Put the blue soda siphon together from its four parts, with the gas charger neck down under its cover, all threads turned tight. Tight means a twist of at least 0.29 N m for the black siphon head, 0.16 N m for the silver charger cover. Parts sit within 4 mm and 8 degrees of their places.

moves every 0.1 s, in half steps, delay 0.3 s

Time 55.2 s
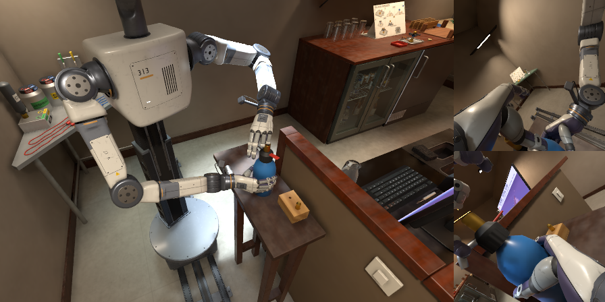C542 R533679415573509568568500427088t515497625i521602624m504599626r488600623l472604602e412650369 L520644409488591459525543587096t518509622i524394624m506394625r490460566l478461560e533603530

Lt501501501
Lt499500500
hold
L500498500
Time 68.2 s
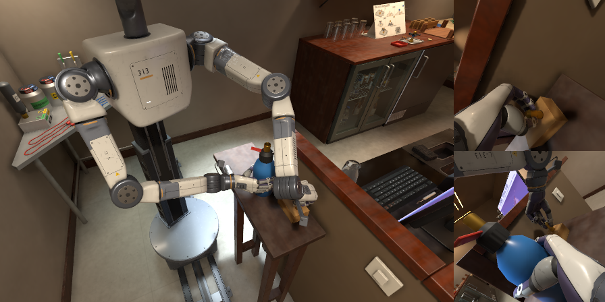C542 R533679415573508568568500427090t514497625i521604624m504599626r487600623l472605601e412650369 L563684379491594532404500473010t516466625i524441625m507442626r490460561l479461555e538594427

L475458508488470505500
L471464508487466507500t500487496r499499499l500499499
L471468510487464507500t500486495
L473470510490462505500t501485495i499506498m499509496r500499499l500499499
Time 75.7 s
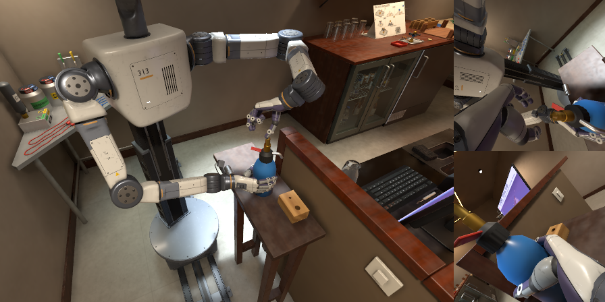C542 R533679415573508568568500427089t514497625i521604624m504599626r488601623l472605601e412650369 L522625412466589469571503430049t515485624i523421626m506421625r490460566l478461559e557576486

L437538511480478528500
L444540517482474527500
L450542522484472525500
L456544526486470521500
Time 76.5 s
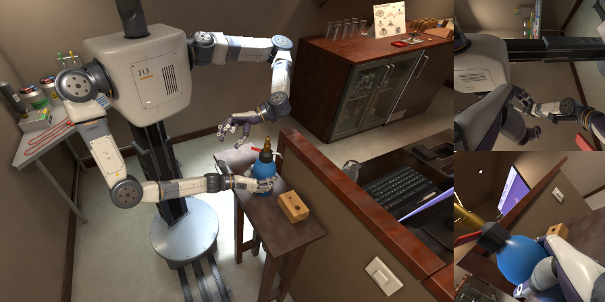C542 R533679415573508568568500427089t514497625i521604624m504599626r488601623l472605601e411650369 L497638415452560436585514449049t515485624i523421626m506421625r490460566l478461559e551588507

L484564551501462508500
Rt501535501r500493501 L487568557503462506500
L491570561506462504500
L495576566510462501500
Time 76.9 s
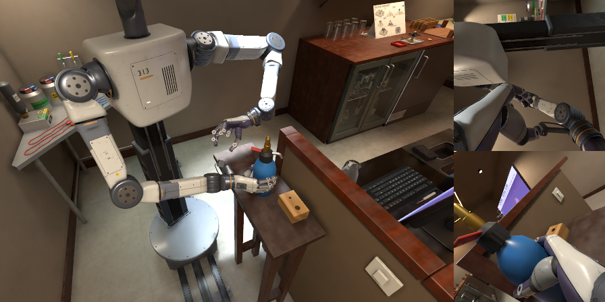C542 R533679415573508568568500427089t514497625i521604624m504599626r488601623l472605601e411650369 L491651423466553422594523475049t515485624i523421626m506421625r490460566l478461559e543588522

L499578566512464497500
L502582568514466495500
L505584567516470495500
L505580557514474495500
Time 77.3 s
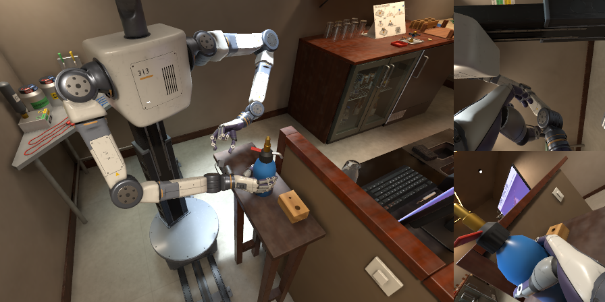C542 R533679415573508568568500427089t515497625i521604624m504599626r488601623l472605601e412650369 L490664434484555418597526498049t515485624i523421626m506421625r490460566l478461559e539587528

L505572541513480493500
L506564523510484495500
L505556506508490497500
L506542495506494498500
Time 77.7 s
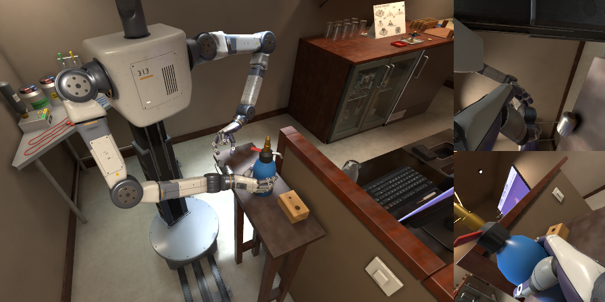C542 R533679415573508568568500427089t515497625i521604624m504599626r488601623l472605601e412650369 L492680447503564423595522522049t515485624i523421626m506421625r490460566l478461559e537588531

L505528488
L503514490
L502506496
hold
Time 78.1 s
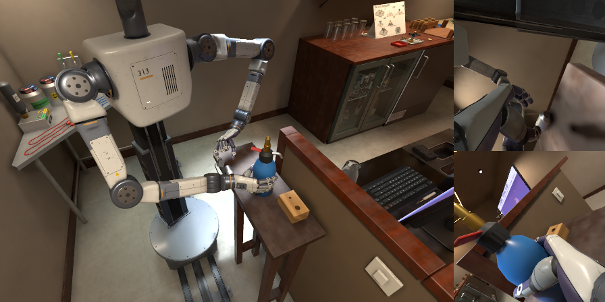C542 R533679415573508568568500427089t515497625i521604624m504599626r488601623l472605601e412650369 L493692450511568428594518531049t515485624i523421626m506421625r490460566l478461559e536595530

hold
L501512488500500498500e505512486
L504526476
L506532470
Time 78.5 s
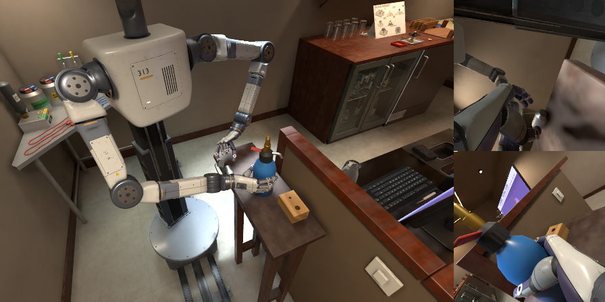C542 R533679415573508568568500427089t515497625i521604624m504599626r488601623l472605601e412650369 L494694448511568428593518531049t515485624i523421626m506421625r490460566l478461559e536597529

L506528472t500494500i500505500m500505500
L506522476
L504518480i500505500m500505500
Lt500497500i500506500m500505500
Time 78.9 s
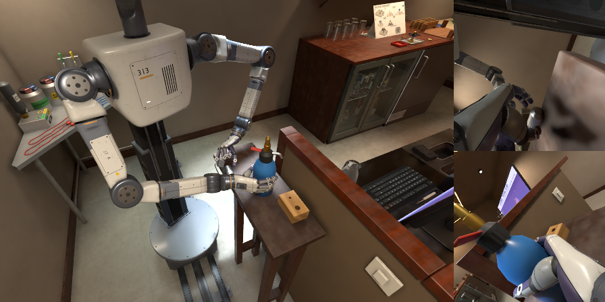C542 R533679415573508568568500427089t515497625i521604624m504599626r488601623l472605601e412650369 L494699444512568428594517531048t515485624i523422626m506422625r490460566l478461559e537601525

L500504496t500497500i500506500m500505500
Lt500497500i500506500m500505500
Lt500497500i500506500m500505500
Lt500497500i500506500m500505500
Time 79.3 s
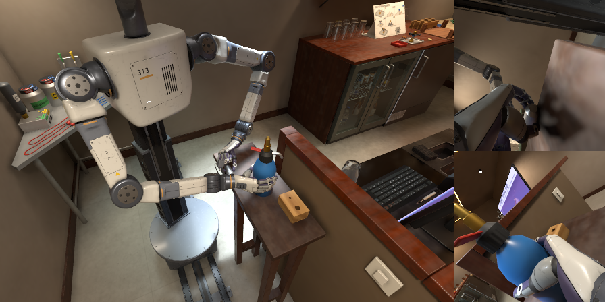C542 R533679415573508568568500427089t515497625i521604624m504599626r488601623l472605601e412650369 L495702441512568428594517531035t515479624i523429626m506429625r490460566l478461559e537605522

Lt500501500i500506500m500499500
Lt500494499i500503499m500502499r500500499
Lt501485497i499506498m500506498r500500497l501500497
Lt502478495i498508497m500509497
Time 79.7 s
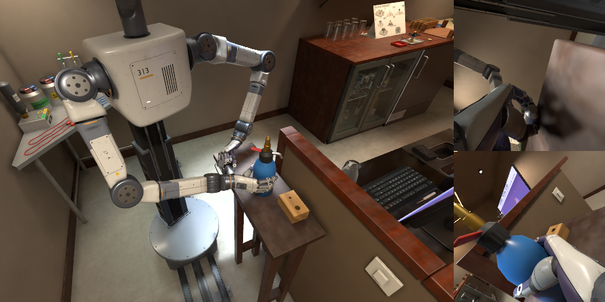C542 R533679415573508568568500427089t515497625i521604624m504599626r488601623l472605601e412650369 L495702441512568428594517531028t515478624i524436626m506433626r490460566l478461559e537605522

Lt502480495i498509497r500500497
Lt502480494i499511496m499510496r500500497l501500498
L500490500r500500497l501499498
L500474500t502480495r500500497l500500498
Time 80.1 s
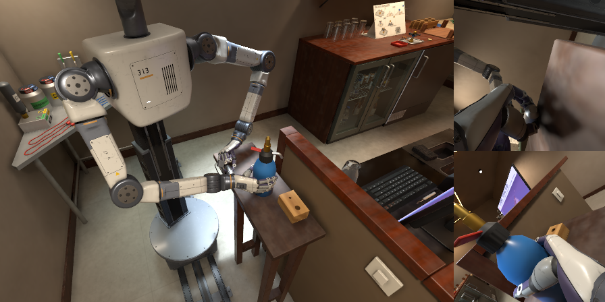C542 R533679415573508568568500427089t515497625i521604624m504599626r488601623l472605601e412650369 L495702441512568428594517531025t515475624i523436626m506434625r490460563l479461557e537605522

L506454502i498511497r500500497l500500498
L514436505
L529420510m500510497r499499498l500499498
L545412514
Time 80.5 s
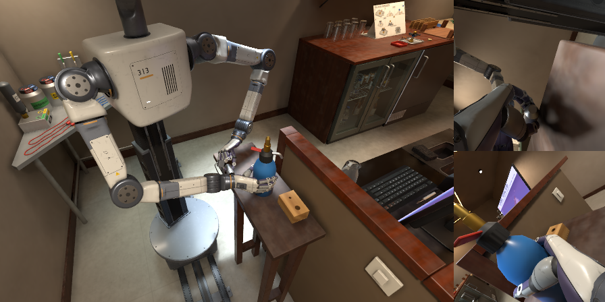C542 R533679415573508568568500427089t515497625i521604624m504599626r488601623l472605601e412650369 L495697441512569428594517531025t515475624i524436625m506434625r491460559l479460554e538602524

L557406515
L559404513500498502500r500499499l500499499
L561406509502494506500
L560406505505490514500
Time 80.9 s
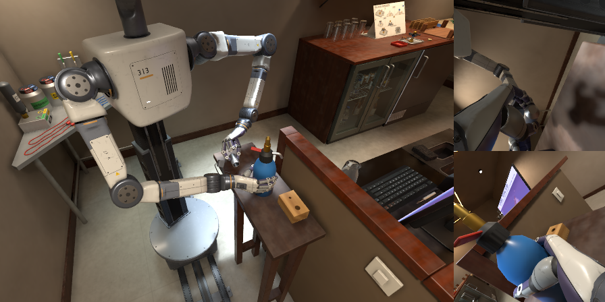C542 R533679415573508568568500427089t515497625i521604624m504599626r488601623l472605601e412650369 L504680443512569428594517531025t515475624i524436626m506434625r490460558l479460552e538585531

L554412500508484521500r500499499
L547424496512480527500
L541434493514478529500
L533442493514476529500r500498499
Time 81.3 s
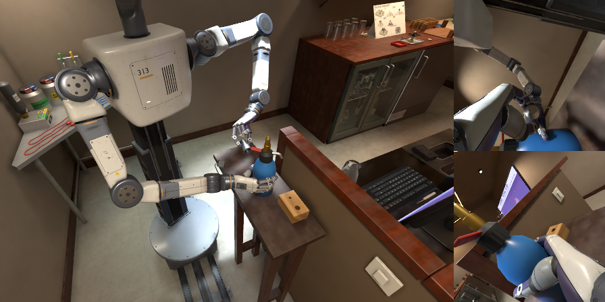C542 R533679415573508568568500427089t515497625i521604624m504599626r488601623l472605601e412650369 L515661445511572431590523538025t515475624i524436626m506435625r490459557l478459551e531570539

L529448492512476529500
L525452490512476529500e485482509
L525456490511476531500e487484509
L523458490512476529500e490484505
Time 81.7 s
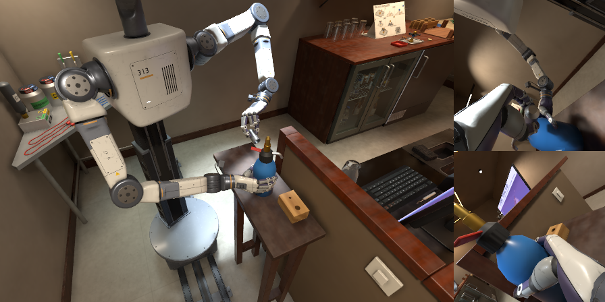C542 R533679415573508568568500427089t515497625i521604624m504599626r488601623l472605601e412650369 L522649443505580440576535554025t515475624i524436626m506435625r490457556l478459551e528563541

L523460490514476529500e492484503
L519462488514476529500
L519464488512476529500
L517466487512476529500
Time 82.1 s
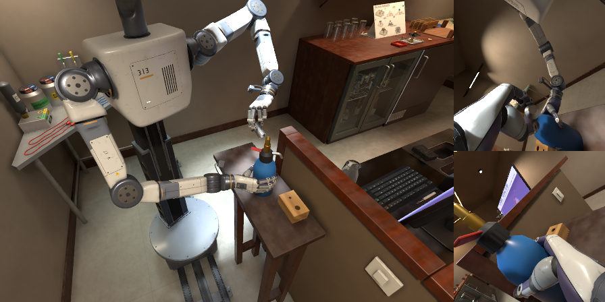C542 R533679415573508568568500427089t515497625i521604624m504599626r488601623l472605601e412650369 L527641442498585448558544569025t515475624i524436626m506435625r490457556l478459551e526559542

L517466487514476529500
L515466485514476529500
L515468485512476529500
L513470485512478529500
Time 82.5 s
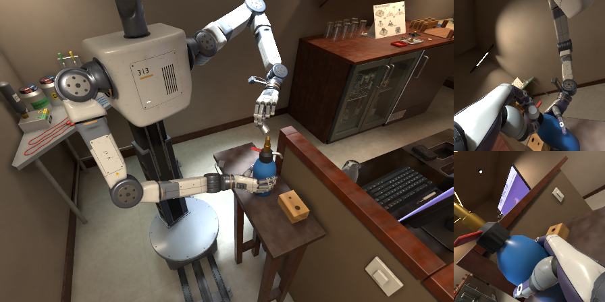C542 R533679415573508568568500427089t515497625i521604624m504599626r488601623l472605601e412650369 L530634439488588454536547581025t515475624i524436626m506435625r490457556l478459551e525556542

L511470485512478529500
L511470483512476529500
L511472483514476529500
L511474483514476529500
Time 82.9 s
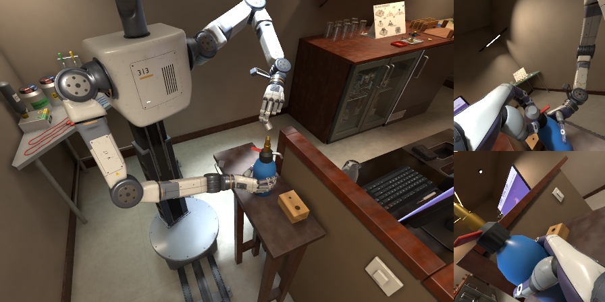C542 R533679415573508568568500427089t515497625i521604624m504599626r488601623l472605601e412650369 L532628437478589459516545588025t515475624i524436626m506435625r490457556l478459551e525554541

L510474481512476529500
L508474481512476529500
L508474481514476529500
L508476479514478529500
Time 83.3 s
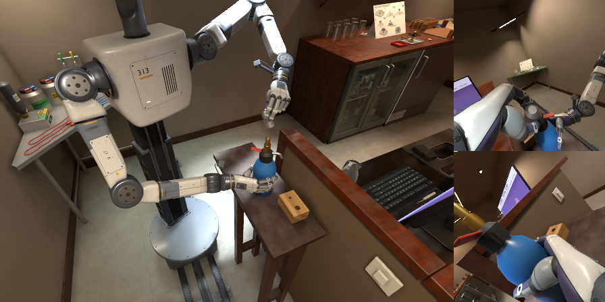C542 R533679415573508568568500427089t515497625i521604624m504599626r488601623l472605601e412650369 L534622433465586463489536593025t515475624i524437626m506435625r490457556l478459551e526548538

L506478476512478529500
L506478474512476529500
L504478472514476529500
L502482470514476529500
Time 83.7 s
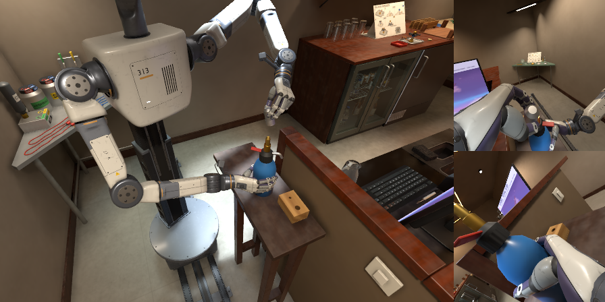C542 R533679415573508568568500427089t515497625i521604624m504599626r488601623l472605601e412650369 L535617428454581464468523592025t515475624i524437626m506435625r490457556l478459551e528542534

L499488464512478525500
L497494458508482523500
L495506457507488515500
L493524463503494508500
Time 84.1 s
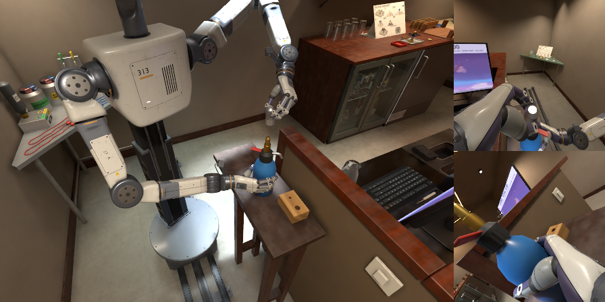C542 R533679415573508568568500427089t515497625i521604624m504599626r488601623l472605601e412650369 L535613423445575463452508587025t515475624i524437626m506435625r490457556l478459551e529537529

L494534473
L497534486
L500524496
L500512500
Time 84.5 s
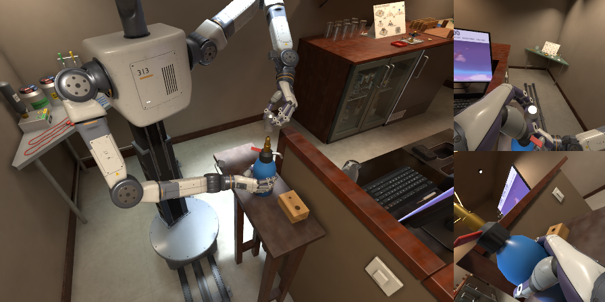C542 R533679415573508568568500427089t515497625i521604624m504599626r488601623l472605601e412650369 L534615415441571462446500584025t515475624i524436626m506435625r490457556l478459551e534535521

hold
hold
L500506500502500496500
L500512498505500492500
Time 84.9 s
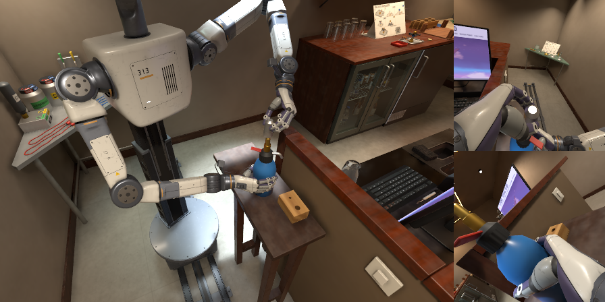C542 R533679415573508568568500427089t515497625i521604624m504599626r488601623l472605601e412650369 L534620414441571462445500584025t515475624i524436626m506435625r490457556l478459551e538540519

L500522498
L500528498502500496500
L500534500
L500534500
L500534500
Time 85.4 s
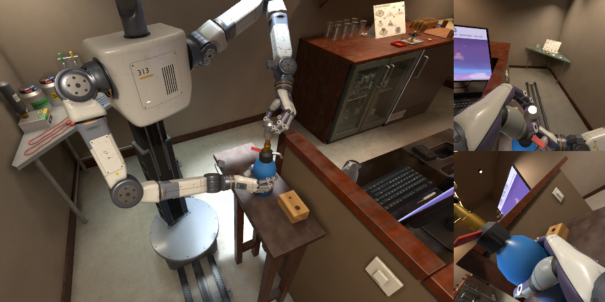C542 R533679415573508568568500427089t515497625i521604624m504599626r488601623l472605601e412650369 L534623413443574463445500584025t515475624i524436626m506435625r490457556l478459551e540541518

L500532500
L500526500
L500520500
L500518502
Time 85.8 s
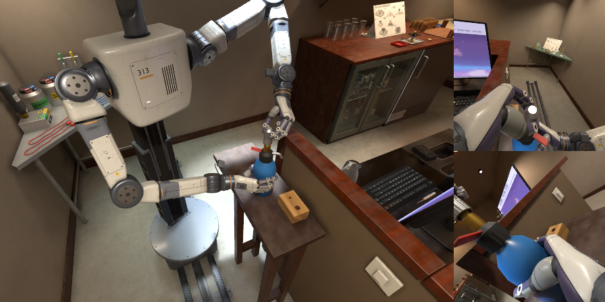C542 R533679415573508568568500427089t515497625i521604624m504599626r488601623l472605601e412650369 L534629413444574463446500584025t515475624i524436626m506435625r490457556l478459551e542546517

L500516500
L500514502
hold
hold
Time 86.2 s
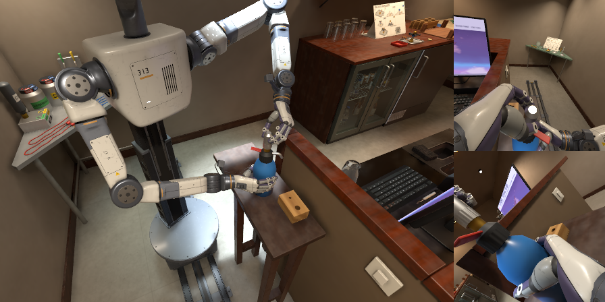C542 R533679415573508568568500427089t515497625i521604624m504599626r487601623l472605601e412650369 L534633413444574463446500584025t516476624i524437626m506435625r490457556l478459551e543550517

Lt500484496i498508498m500507498
Lt500495499i499503499m500502499
Lt500501500i500499500m500499500
Lt499503500i500497500m500497500
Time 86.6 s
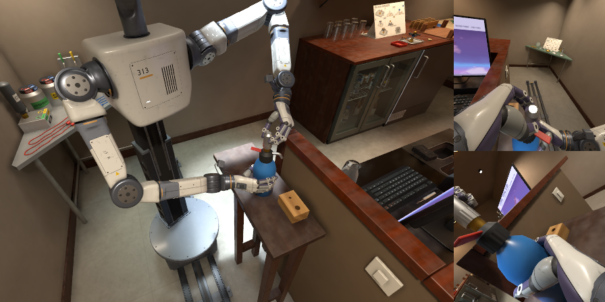C542 R533679415573508568568500427089t515498626i521604624m504599626r487601623l472605601e412650369 L534634413444574463446501584025t517476624i524437626m506435625r490457556l478459551e544551517

Lt499505500i500495500m500495500
Lt498512500i500484500m500487500r500502504l500501502
Lt498507500i500487500m500489500l500502505
Li500493500r500502507l500501504
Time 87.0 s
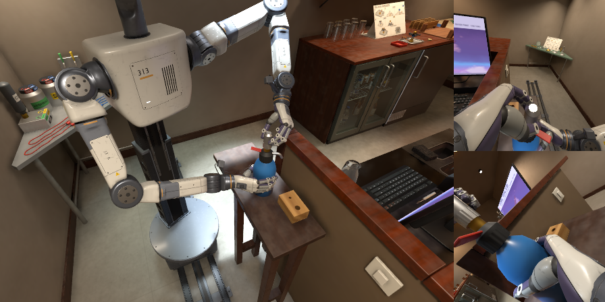C542 R533679415573508568568500427089t515497625i521604624m504599626r487601623l472605601e412650369 L534635413444574463445500584030t517478624i524434626m507432625r490457556l478459551e544551517

Lt499499500r500500504
Lr500500504l501500502
L502498500
L511486507r500500502l500500502
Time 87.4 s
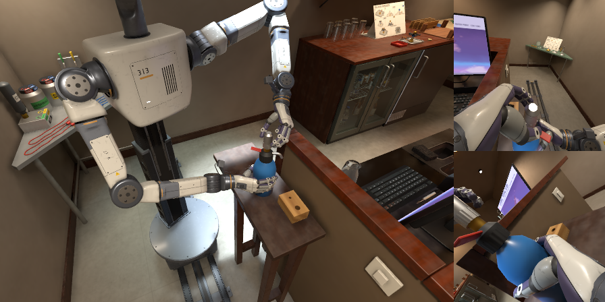C542 R533679415573508568568500427089t515497625i521604624m504599626r487601623l472605601e412650369 L534635414444574463445500584050t515486624i524421626m507421625r490459562l478460556e544552517

L521472514i500499500l500500502
L527464518500504498500r500501501
L527464518500508494500e481468510
L519470516499518488500r500501501l500501501e486474505
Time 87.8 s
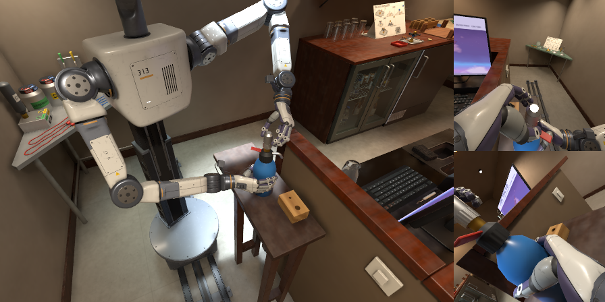C542 R533679415573508568568500427089t515497625i521604624m504599626r487601623l472605601e412650369 L536632415444574463445500584049t515485625i524421626m507421625r490459565l478460558e543549518

L511478511499526482500e492478497
L503484506500532480500
L502488504500532480500
L498490502500532480500
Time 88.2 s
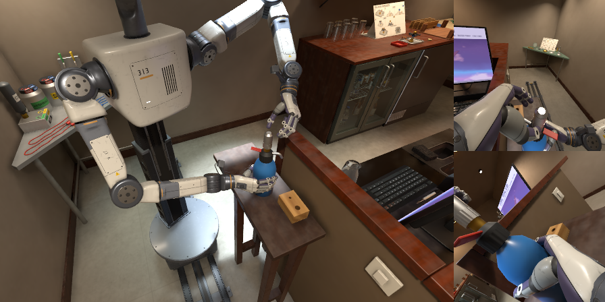C542 R533679415573508568568500427089t515497625i521604624m504599626r487601623l472605601e412650369 L540627418446577468453504588050t515485625i524421626m507421625r490460566l478461559e540544519

L496490500500532478500
L494490498500532478500
L492490497500530480500
L492490497500532480500
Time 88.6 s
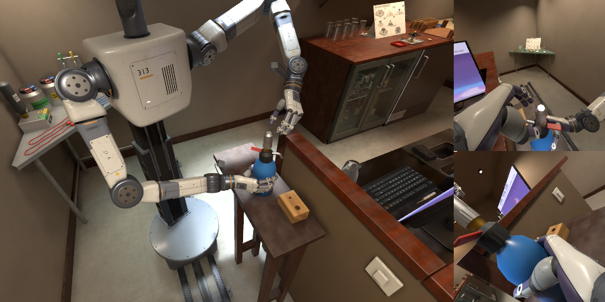C542 R533679415573508568568500427089t515497625i521604624m504599626r487601623l472605601e412650369 L540624419453586481478510597050t515485625i524420626m507421625r490460566l478461560e540540516

L490490495498532478500
L491492493498532478500
L489492493500530480500
L489492493500530480500
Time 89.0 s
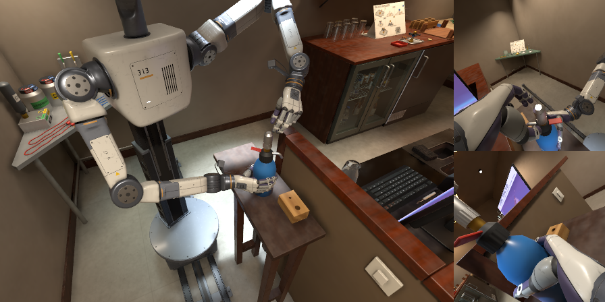C542 R533679415573508568568500427089t515497625i521604624m504599626r487601623l472605601e412650369 L539623419461592489498511599050t515485625i524420626m507421625r490460566l478461560e540537513

L489492491500532480500
L489492491500532478500
L487494491500532478500
L487494489500530480500
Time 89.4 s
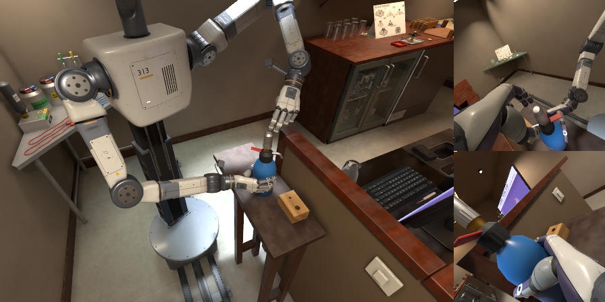C542 R533679415573508568568500427089t515497625i521604624m504599626r487601623l472605601e412650369 L537621417475597496524510596050t515485625i524420626m507421625r490460566l478461560e540533508

L487496489499528482500
L487498489499526484500
L487500491499524486500
L491504493499518488500
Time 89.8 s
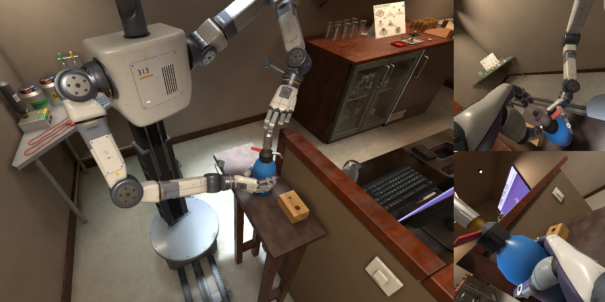C542 R533679415573508568568500427089t515497625i521604624m504599626r487601623l472605601e412650369 L535620416488599499543506590050t515485625i524420626m507421625r490460566l478461560e540530504

L493506493499514490500
L494510496499510492500
L496512496500506496500
L500510498
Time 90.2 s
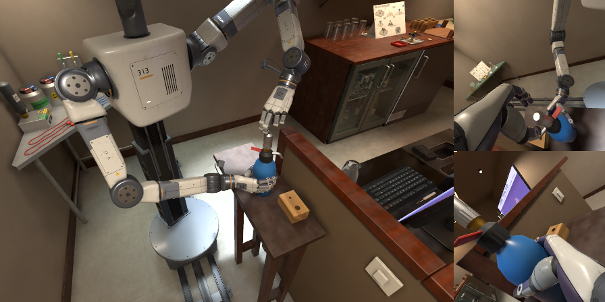C542 R533679415573508568568500427089t515497625i521604624m504599626r487601623l472605601e412650369 L533621414498600500557501582050t515485625i524420626m507421625r490460566l478461560e540527499

hold
hold
hold
L500514502
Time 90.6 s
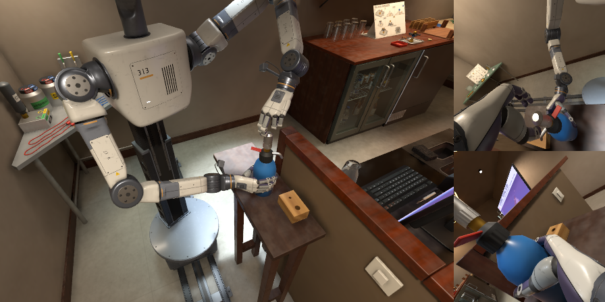C542 R533679415573508568568500427089t515497625i521604624m504599626r487601623l472605601e412650369 L533622413500600500559500580050t515485625i524420626m507421625r490460566l478461560e541528497

L502530502500502500500
L502542502
L502542500
L500540500e517526493
L500536500t500495500i500506500m500504501
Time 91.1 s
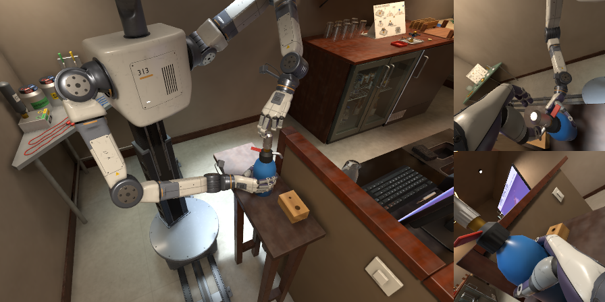C542 R533679415573508568568500427089t515497625i521604624m504599626r487601623l472605601e412650369 L533625414500600500560500580050t515485625i524420626m507421625r490460566l478461560e542529496

L500530500
L500522500t500495500i500506500m500505500
L500512500t500495500i500507500m500506500
Li500507500m500506500
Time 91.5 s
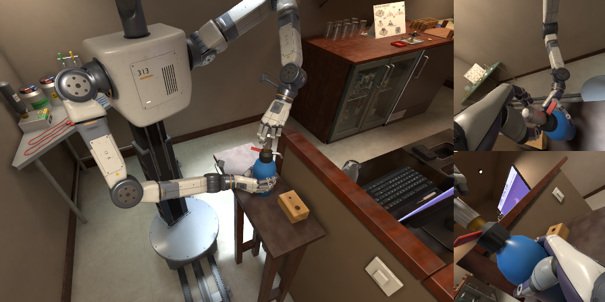C542 R533679415573508568568500427089t515497625i521604624m504599626r487601623l472605601e412650369 L533634414500600500560500580045t515483625i524424626m507423626r490460566l478461560e546535493

Lt500496500i500507500m500505500
Lt500495500i500507500m500506500
Lt500495500i500502500m500506500
Lt500500499m500506500
